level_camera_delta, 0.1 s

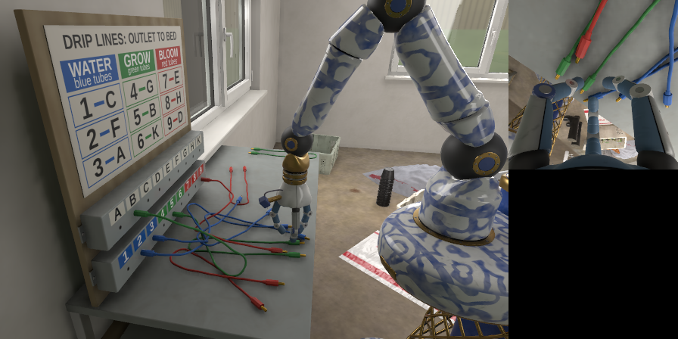R 100 492 715, 0 100 0, -4 0 100, 33, tips 0 -25 147, 21 12 147, -21 12 147. Base. Camera 529, 0 40 92, 100 0 0

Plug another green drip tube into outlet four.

R500519500500499500501t500500500i500500500m500500500 B500500500
